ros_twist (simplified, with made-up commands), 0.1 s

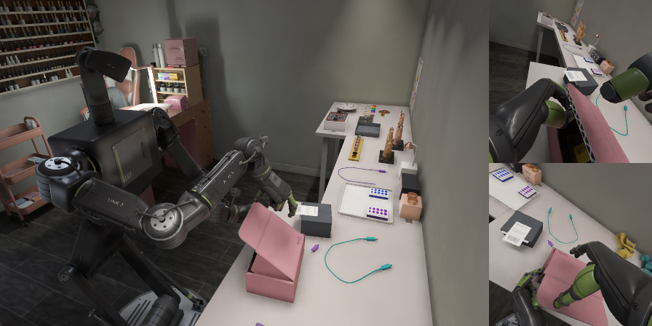R 546 49 225, -21 18 -96, 97 -5 -23, 96, tips 15 -10 124, 24 104 125, 6 104 126, -10 40 66, -22 39 59. L 531 99 107, 85 -8 -53, -6 -100 4, 0, tips 13 -40 123, 25 -52 125, 5 -53 124, -10 -43 56, -22 -42 51. Base. Camera 713 -700 774, -29 84 -46, 95 30 -5

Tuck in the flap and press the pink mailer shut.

right_twist: {linear: {x: -0.008, y: 0.043, z: -0.095}, angular: {x: -0.08, y: 0.05, z: 0.15}}
right_gripper: {position: 0.096}
right_thumb: {thumb_x: 0.000, thumb_y: 0.000, thumb_z: 0.000}
right_index: {index_x: 0.000, index_y: 0.000, index_z: 0.000}
right_middle: {middle_x: 0.000, middle_y: 0.000, middle_z: 0.000}
right_ring: {ring_x: 0.000, ring_y: 0.000, ring_z: 0.000}
right_little: {little_x: 0.000, little_y: 0.000, little_z: 0.000}
left_twist: {linear: {x: 0.000, y: 0.000, z: 0.000}, angular: {x: 0.00, y: 0.00, z: 0.00}}
left_gripper: {position: 0.000}
left_thumb: {thumb_x: 0.000, thumb_y: 0.000, thumb_z: 0.000}
left_index: {index_x: 0.000, index_y: 0.000, index_z: 0.000}
left_middle: {middle_x: 0.000, middle_y: 0.000, middle_z: 0.000}
left_ring: {ring_x: 0.000, ring_y: 0.000, ring_z: 0.000}
left_little: {little_x: 0.000, little_y: 0.000, little_z: 0.000}
cmd_vel: {linear: {x: 0.000, y: 0.000}, angular: {z: 0.00}}
